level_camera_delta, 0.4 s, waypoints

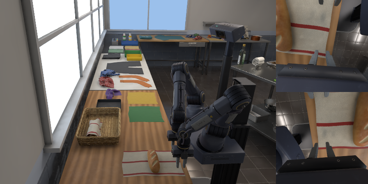R 250 861 1152, 1 100 0, -100 1 -8, 26. L 256 863 1008, 0 100 0, 100 0 8, 26. Base. Camera 905, 1 39 92, 100 -2 0

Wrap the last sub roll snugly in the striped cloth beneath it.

R499531499501500501500 L499529500
